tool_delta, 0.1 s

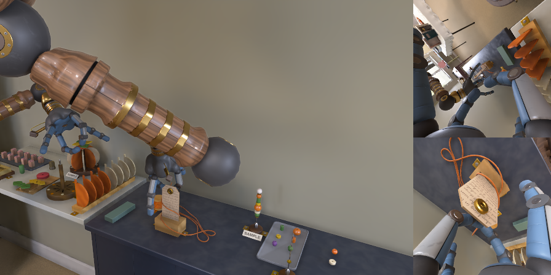R -125 623 1105, 11 97 23, -90 0 44, 0, tips 0 -6 164, 115 0 177, 0 8 165, -115 0 177. L -450 481 1150, 63 62 -46, -61 77 19, 18, tips 0 19 163, 146 0 157, 0 -19 163, -146 0 158. Base. Camera 746, 1 35 94, 100 -3 0

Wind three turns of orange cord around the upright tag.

R500439500500500500500t500519482i501500500m500472474r499500501 L500500500500500500499t500500500i500500500m500500500r499500500 B500500500
